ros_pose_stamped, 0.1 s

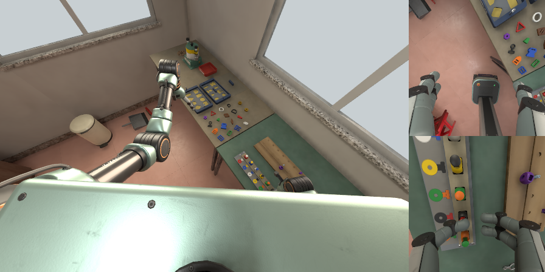R 237 -402 50, 10 -14 -98, 57 -80 17, 17, tips 0 -20 134, 12 14 130, -12 14 130. L 598 165 262, 0 0 -100, 0 -100 0, 126, tips 0 75 145, 12 -74 147, -12 -74 147. Base. Camera 117 2 852, 47 2 -88, 5 -100 0
right_pose: {position: {x: 0.2366, y: -0.4021, z: 0.0500}, orientation: {x: 0.950, y: 0.301, z: 0.027, w: 0.083}}
right_gripper: {position: 0.0171}
right_thumb: {thumb_x: 0.0000, thumb_y: -0.0205, thumb_z: 0.1337}
right_index: {index_x: 0.0115, index_y: 0.0137, index_z: 0.1304}
right_middle: {middle_x: -0.0115, middle_y: 0.0137, middle_z: 0.1303}
left_pose: {position: {x: 0.5984, y: 0.1647, z: 0.2617}, orientation: {x: -1.000, y: 0.000, z: 0.001, w: 0.000}}
left_gripper: {position: 0.1261}
left_thumb: {thumb_x: 0.0000, thumb_y: 0.0751, thumb_z: 0.1454}
left_index: {index_x: 0.0115, index_y: -0.0741, index_z: 0.1465}
left_middle: {middle_x: -0.0115, middle_y: -0.0741, middle_z: 0.1465}
base: {forward: 0.0000, left: 0.0000, turn_left: 0.000}

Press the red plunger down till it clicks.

right_pose: {position: {x: 0.2348, y: -0.4023, z: 0.0511}, orientation: {x: 0.950, y: 0.300, z: 0.026, w: 0.084}}
right_gripper: {position: 0.0204}
right_thumb: {thumb_x: 0.0000, thumb_y: -0.0230, thumb_z: 0.1343}
right_index: {index_x: 0.0115, index_y: 0.0144, index_z: 0.1308}
right_middle: {middle_x: -0.0115, middle_y: 0.0145, middle_z: 0.1307}
left_pose: {position: {x: 0.5985, y: 0.1647, z: 0.2614}, orientation: {x: -1.000, y: 0.000, z: 0.001, w: 0.000}}
base: {forward: -0.0001, left: 0.0001, turn_left: 0.000}
